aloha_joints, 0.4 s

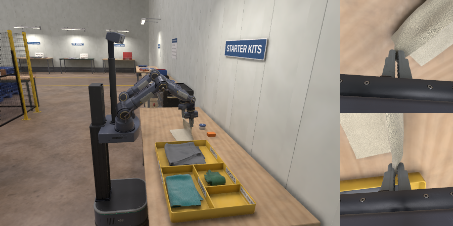R joints -10 54 2 70 -30 58 -65, 607 -121 966, 10 -4 -99, 99 4 10, 5. L joints -23 56 -31 72 10 55 -45, 598 153 959, 5 -5 -100, -68 -73 0, 4. Torso joints 581. Base. Camera 168 -1728 1594, 15 94 -30, 99 -15 2
[-0.395, 0.974, -0.542, 1.251, 0.169, 0.964, -0.782, 0.04, -0.173, 0.946, 0.042, 1.219, -0.523, 1.018, -1.141, 0.04, 0.581, 0.000, 0.000, 0.000]

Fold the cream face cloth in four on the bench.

[-0.459, 0.928, -0.575, 1.426, 0.181, 0.850, -0.675, 0.06, -0.209, 0.866, -0.010, 1.449, -0.600, 0.817, -1.037, 0.06, 0.581, 0.000, 0.000, 0.000]
